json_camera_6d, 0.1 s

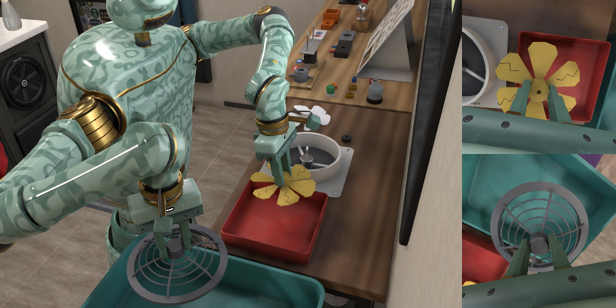R -99 161 749, 7 81 58, -93 27 -26, 31. L 116 48 957, 22 84 50, -48 54 -69, 29. Base. Camera 714, -7 -81 -58
{"right": {"position": [-0.099, 0.161, 0.749], "rotation": [0.366, 0.520, -0.772, -0.928, 0.268, -0.259], "gripper": 0.031}, "left": {"position": [0.116, 0.048, 0.957], "rotation": [0.849, 0.094, -0.521, -0.483, 0.538, -0.690], "gripper": 0.029}, "base": [0.000, 0.000, 0.000]}

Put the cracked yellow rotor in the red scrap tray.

{"right": {"position": [-0.099, 0.161, 0.749], "rotation": [0.366, 0.521, -0.771, -0.928, 0.269, -0.259], "gripper": 0.000}, "left": {"position": [0.101, 0.079, 0.936], "rotation": [0.789, 0.146, -0.596, -0.578, 0.505, -0.641], "gripper": 0.000}, "base": [0.000, 0.000, 0.000]}
